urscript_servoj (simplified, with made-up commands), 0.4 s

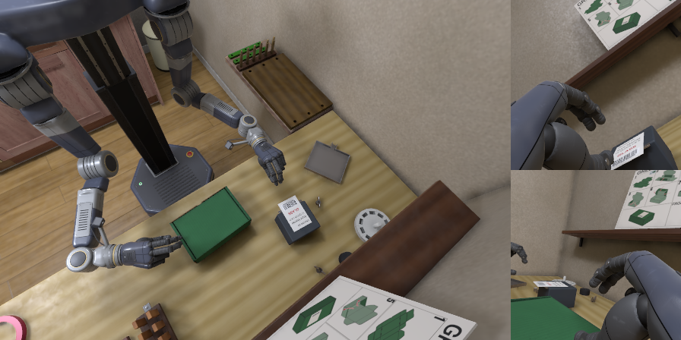R joints 2 27 30 65 77 -90 -65, 553 -139 150, 17 83 -53, 61 34 72, 55, tips 15 12 124, 23 82 126, 6 82 125, -10 41 66, -21 39 59. L joints 2 2 17 87 101 -29 -101, 589 247 138, 84 -14 -53, -52 9 -85, 32, tips 15 -23 124, 24 -70 126, 7 -70 126, -10 -40 66, -21 -39 60. Torso joints 658. Base. Camera 777 -69 953, -29 32 -90, 62 78 7
right: servoj([0.0362, 0.4650, 0.5313, 1.1331, 1.3493, -1.5627, -1.1413])
right: rq_move(109)
right: set_thumb([0.015, 0.012, 0.124])
right: set_index([0.023, 0.082, 0.126])
right: set_middle([0.006, 0.082, 0.125])
right: set_ring([-0.010, 0.041, 0.066])
right: set_little([-0.021, 0.039, 0.059])
left: servoj([0.0377, 0.0396, 0.2906, 1.5177, 1.7689, -0.5045, -1.7612])
left: rq_move(171)
left: set_thumb([0.015, -0.023, 0.124])
left: set_index([0.024, -0.070, 0.126])
left: set_middle([0.007, -0.070, 0.126])
left: set_ring([-0.010, -0.040, 0.066])
left: set_little([-0.021, -0.039, 0.060])
set_torso([0.658])
set_base([0.000, 0.000, 0.0000])

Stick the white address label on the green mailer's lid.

right: servoj([0.0361, 0.4642, 0.5315, 1.1341, 1.3499, -1.5632, -1.1412])
right: rq_move(110)
right: set_thumb([0.014, 0.012, 0.124])
left: servoj([0.0641, 0.0833, 0.3254, 1.4275, 1.9314, -0.5947, -1.9290])
left: rq_move(169)
left: set_thumb([0.015, -0.023, 0.125])
left: set_ring([-0.010, -0.040, 0.067])
left: set_little([-0.022, -0.039, 0.060])
set_base([0.000, 0.000, -0.0001])
